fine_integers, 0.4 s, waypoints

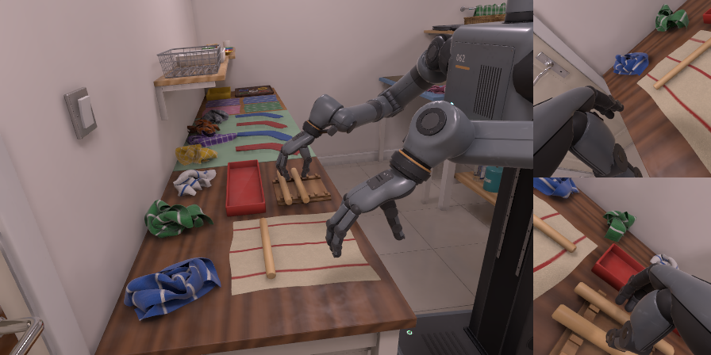R 526 -215 883, 1 0 -100, 100 3 1, 36, tips 17 20 124, 26 73 124, 6 73 125, -15 73 121. L 456 269 962, -1 1 -100, -100 1 1, 96, tips 17 13 122, 29 -106 123, 6 -107 125, -18 -107 121. Base. Camera 632 783 1325, -1 -91 -41, -100 5 -8
52568,-21546,88313,21888,22494,109,3625,1661,2041,12365,2592,7314,12446,560,7319,12458,-1494,7332,12102,45617,26861,96209,22101,-22312,-179,9600,1694,1265,12196,2906,-10601,12348,560,-10694,12458,-1799,-10699,12101,0,0,0

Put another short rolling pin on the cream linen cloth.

50950,-25352,87570,21894,22508,-79,3604,1691,2056,12340,2560,7248,12464,560,7338,12464,-1453,7375,12097,45629,26877,96205,22106,-22314,-180,9600,1694,1266,12196,2906,-10600,12348,560,-10693,12458,-1799,-10699,12101,1,0,1
